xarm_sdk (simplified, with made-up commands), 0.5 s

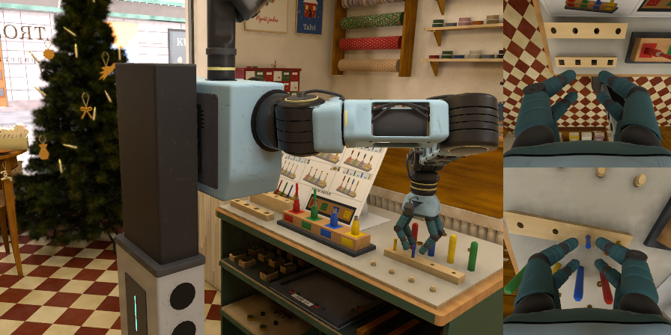R 465 -254 56, 0 0 -100, -20 98 0, 23, tips 19 -20 131, 19 20 132, -19 19 131, -19 -20 131. L 371 281 195, 0 -1 -100, 0 -100 1, 30, tips 18 23 131, 19 -23 131, -19 -23 131, -19 23 131. Base. Camera -482 -802 481, 60 77 -23, 79 -61 1
right.set_servo_cartesian([464.5, -253.6, 56.0, -180.0, 0.0, -168.4])
right.set_gripper_position(175)
right.move_thumb(18.6, -19.6, 131.1)
right.move_index(18.6, 19.5, 131.6)
right.move_middle(-18.6, 19.4, 131.4)
right.move_ring(-18.6, -19.7, 131.0)
left.set_servo_cartesian([370.7, 280.7, 194.9, 179.6, 0.0, 0.2])
left.set_gripper_position(229)
left.move_thumb(18.1, 23.0, 130.6)
left.move_index(18.6, -23.3, 131.1)
left.move_middle(-18.6, -22.6, 131.3)
left.move_ring(-18.6, 22.8, 131.2)
base.move(0.0, 0.0, 0.0)

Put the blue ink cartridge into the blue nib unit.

right.set_servo_cartesian([464.3, -252.1, 51.2, -180.0, 0.0, -168.4])
right.set_gripper_position(173)
right.move_thumb(18.8, -19.6, 131.6)
right.move_index(18.6, 19.4, 131.6)
right.move_middle(-18.6, 19.3, 131.5)
right.move_ring(-18.6, -19.0, 131.2)
left.set_servo_cartesian([370.6, 280.8, 194.8, 179.6, 0.0, 0.2])
left.set_gripper_position(228)
left.move_thumb(18.1, 23.8, 130.5)
left.move_index(18.6, -23.3, 131.2)
left.move_middle(-18.6, -22.4, 131.2)
left.move_ring(-18.6, 23.1, 131.2)
base.move(0.0, -0.1, 0.0)
